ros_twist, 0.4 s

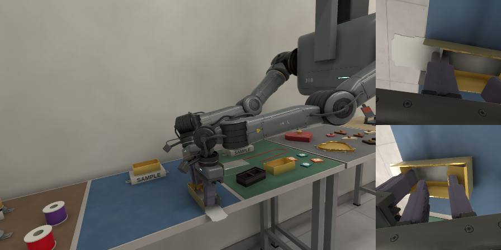R 663 -56 56, 5 42 -91, -1 -91 -42, 30. L 664 24 24, 5 0 -100, -1 -100 0, 0. Base. Camera 901 519 377, -35 -92 -19, -92 38 -10

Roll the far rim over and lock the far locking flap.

right_twist: {linear: {x: 0.000, y: -0.011, z: -0.009}, angular: {x: 0.00, y: 0.00, z: 0.00}}
right_gripper: {position: 0.030}
left_twist: {linear: {x: 0.000, y: 0.000, z: 0.000}, angular: {x: 0.00, y: 0.00, z: 0.00}}
left_gripper: {position: 0.000}
cmd_vel: {linear: {x: 0.000, y: 0.000}, angular: {z: 0.000}}
